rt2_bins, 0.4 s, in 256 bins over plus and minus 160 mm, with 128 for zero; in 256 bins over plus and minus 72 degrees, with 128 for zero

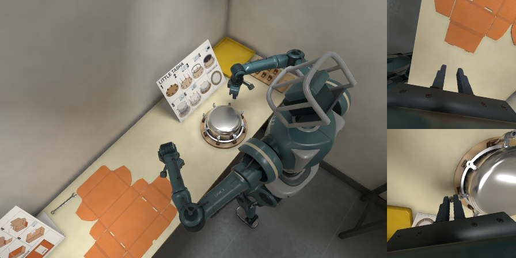R 459 -93 137, 0 0 -100, -52 86 0, 10. L 339 441 165, 0 1 -100, 95 30 0, 26. Base. Camera -118 605 1381, 40 -27 -88, -65 -76 -6

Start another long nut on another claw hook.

0 131 152 112 128 128 160 254 128 128 128 128 128 128 194 128 128 128
